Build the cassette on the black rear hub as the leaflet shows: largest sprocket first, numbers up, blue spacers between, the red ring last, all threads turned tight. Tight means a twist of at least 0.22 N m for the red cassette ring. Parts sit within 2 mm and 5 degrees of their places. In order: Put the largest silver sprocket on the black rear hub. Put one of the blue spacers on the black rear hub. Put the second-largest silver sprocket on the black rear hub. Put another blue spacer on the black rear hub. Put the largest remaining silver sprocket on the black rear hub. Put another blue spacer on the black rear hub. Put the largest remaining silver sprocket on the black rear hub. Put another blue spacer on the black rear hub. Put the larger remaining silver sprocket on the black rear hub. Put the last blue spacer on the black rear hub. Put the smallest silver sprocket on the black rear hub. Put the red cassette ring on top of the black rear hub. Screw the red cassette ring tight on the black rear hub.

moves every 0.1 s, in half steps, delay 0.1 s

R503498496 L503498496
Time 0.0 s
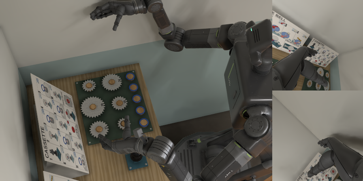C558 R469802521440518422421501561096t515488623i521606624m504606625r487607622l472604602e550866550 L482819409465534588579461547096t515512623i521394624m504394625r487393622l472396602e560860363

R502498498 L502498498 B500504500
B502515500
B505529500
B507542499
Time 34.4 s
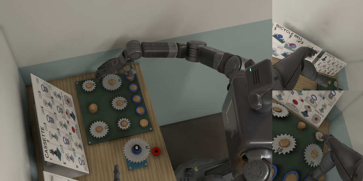C558 R476907520504600500401504488096t515464607i521630607m504630608r487623609l467621589e574870534 L474818362465534587579461547096t515512623i521394624m504394625r487393622l472396602e553860314

R503516496t500505505i500494505m500495505l503500500
R503532496i500495504
R503542496t500503501i500499501m500499500
R503540496t500506503i500497501m500498500
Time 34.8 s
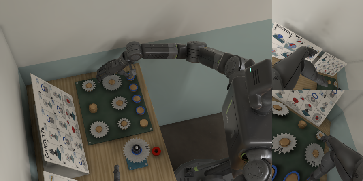C558 R476911520504600500401504488096t515468611i521625611m504625612r488626609l470621588e575872533 L474818362465534587579461547096t515512623i521394624m504394625r487393622l472396602e553860314

R503534496502500500500t500500499i500499500m500499500
R503526496t500503502i500497502m500498502
R503516496t500507504i500496503m500497502
Rt500510506i500494503m500497502
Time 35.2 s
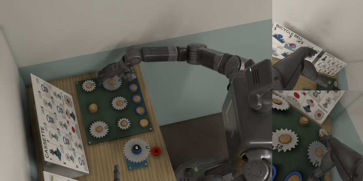C558 R476916520504600501401504488096t515473613i521621613m504623613r488626609l470621588e575874532 L474818362465534587579461547096t515512623i521394624m504394625r487393622l472396602e553860314

Ri500496502m500497501
Rt500493497i500502500m500500502r500497502l501497503
Rt500497499i500497503m500495505r500492506l501492507
Rt500503503i500492506m500490508r500488509l501489510
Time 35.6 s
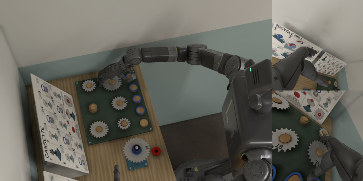C558 R476917520504600501401504488096t515475615i521620615m504622615r488624610l471619590e575874532 L474818362465534587579461547096t515512623i521394624m504394625r487393622l472396602e553860314

Rt500508505i500490507m500488508r500489508l501490508
Rt500508505i500504498m500488506r500488507l501490507
Rt500506503m500500499r500487504l500491506
Rt500505503i500505496r500487502l500491506
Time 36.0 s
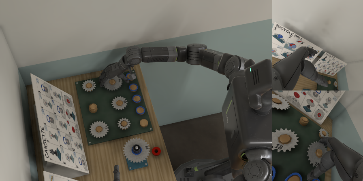C558 R476916520504600501401504488096t515484621i521618617m504612623r487609621l472604602e575874532 L474818362465534587579461547096t515512623i521394624m504394625r487393622l472396602e553860314

Rt500507503r500501500
Rt500511503l500494503
Rt500512502l500493503
Rr501500500l500492503
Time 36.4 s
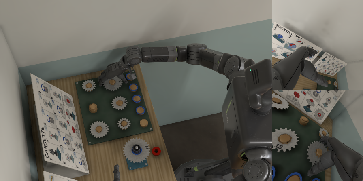C558 R476917520504600501401504488096t515493624i521619616m504614621r487610620l472597606e575874532 L474818362465534587579461547096t515512623i521394624m504394625r487393622l472396602e553860314

Rt500502500l501492502
Rt500498500l501494501
Rt500500499
Rt500507500
Rt500511500
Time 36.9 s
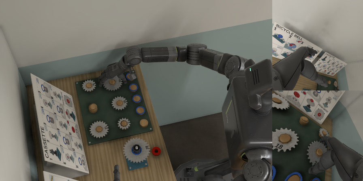C558 R476917520504600501401504488096t515498624i521619616m504614621r487611620l473587609e575874532 L474818362465534587579461547096t515512623i521394624m504394625r487393622l472396602e553860314

Rt500501500i500499500r500501499l499519493
Rt500503501i500496502m500497501l499522490
Rt500510501i500494503m500495501r500499500
Rt500515500i500493503r501498501
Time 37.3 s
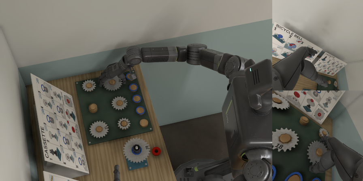C558 R476917520504600501401504488096t515503625i521617617m504614621r487612619l472605601e575874532 L474818362465534587579461547096t515512623i521394624m504394625r487393622l472396602e553860314

Rt500513500m500495501
Rt500514500i500493503m500492503r500497501l500499501
Rr500496501
hold
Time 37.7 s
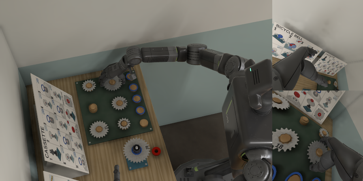C558 R476917520504600501401504488093t516505625i521614618m504613622r487611619l472608600e575874532 L474818362465534587579461547096t515512623i521394624m504394625r487393622l472396602e553860314

Rl500499501
Rt499515499r501498501
R503498496
R498496498
R498488498
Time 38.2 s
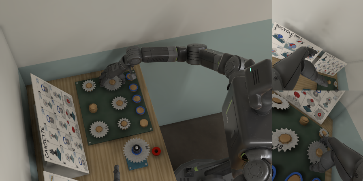C558 R476916520504600501401504488093t515505625i521614618m504613622r487611620l472607601e575874532 L474818362465534587579461547096t515512623i521394624m504394625r487393622l472396602e553860314

R499482496
R503472494
R503462490
R510454477
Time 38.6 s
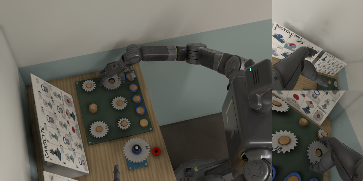C558 R476912520504600501401504488093t515505625i521614618m504613622r487611620l472607601e574872532 L474818362465534587579461547096t515512623i521394624m504394625r487393622l472396602e553860314

R512450459i499495502m501494501r500497501
R519454440
R524458421
R531462404
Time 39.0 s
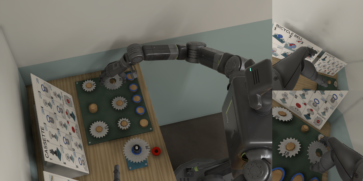C558 R479903511504600501401504488094t515505625i521614618m504613622r487611620l472607601e574872532 L474818362465534587579461547096t515512623i521394624m504394625r487393622l472396602e553860314

R533462392
R533462388
R534460384500498498500
R536460382
